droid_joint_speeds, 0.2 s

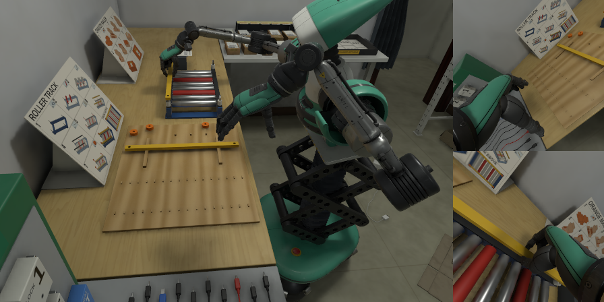R joints 88 67 -60 88 66 -70 17, 636 -410 111, 1 -10 -99, 100 1 0, 6, tips 18 32 124, 18 61 126, 6 45 63, -10 43 56, -22 42 51. L joints 131 88 -71 118 99 -96 23, 419 344 302, 0 0 -100, -99 17 0, 96, tips 15 12 123, 21 -106 124, 4 -106 125, -13 -107 122, -28 -104 102. Torso joints 149. Base. Camera 550 924 710, -11 -78 -62, -99 11 4

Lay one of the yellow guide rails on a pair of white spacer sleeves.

[0.02, -0.08, -0.01, -0.11, 0.01, -0.01, -0.13, 1.00, 0.000, 0.000, 0.000, 0.000, 0.000, 0.000, 0.000, 0.000, 0.000, 0.000, 0.000, 0.000, 0.000, 0.000, 0.000, 0.00, 0.00, 0.00, 0.00, 0.00, 0.00, 0.00, 0.00, 0.000, 0.000, 0.000, 0.000, 0.000, 0.000, 0.000, 0.000, 0.000, 0.000, 0.000, 0.000, 0.000, 0.000, 0.000, 0.000, 0.000, 0.000, 0.00]
